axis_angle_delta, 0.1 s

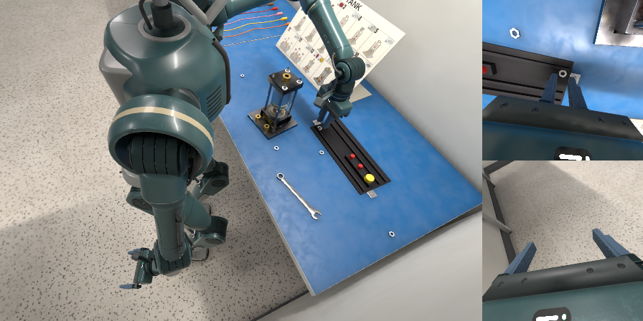R -183 -311 478, -82 -1 -57, -1 100 0, 110. L 487 101 935, 1 0 -100, -42 91 -1, 22. Base. Camera 165 -491 1568, 6 55 -84, 100 2 9

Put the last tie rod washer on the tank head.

left position: 0.1 -0.2 -0.3
